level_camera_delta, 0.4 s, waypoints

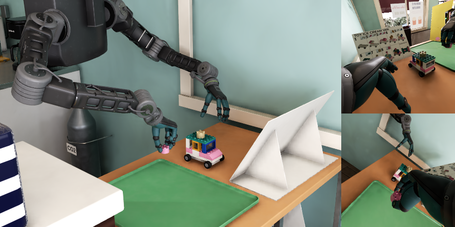R -45 661 1470, 0 100 0, 67 0 74, 24, tips 15 28 124, 24 66 125, 6 67 125, -10 42 56. L 151 668 1787, -25 90 -37, -60 16 78, 96, tips 15 12 123, 21 -106 124, 4 -106 126, -12 -106 122. Base. Camera 776, -1 34 94, 100 3 0

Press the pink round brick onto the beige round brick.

R570465562500500500485t503529489i498485495m500486494 L500500500t500500500m500500500r500499499 B500500500
